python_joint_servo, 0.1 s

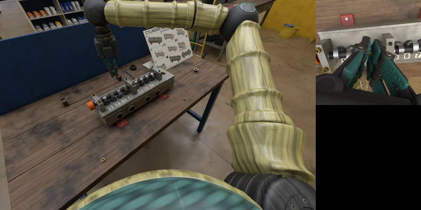R joints 111 34 84 102 -73 -91 -110, 708 -46 224, 1 1 -100, -4 -100 -1, 6. Torso joints 583. Base. Camera 124 -31 571, 63 -26 -73, -38 -92 0
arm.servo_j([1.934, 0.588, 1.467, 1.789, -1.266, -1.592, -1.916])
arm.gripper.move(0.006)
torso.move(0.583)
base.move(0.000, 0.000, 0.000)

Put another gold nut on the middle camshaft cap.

arm.servo_j([1.905, 0.658, 1.479, 1.802, -1.295, -1.616, -2.230])
arm.gripper.move(0.000)
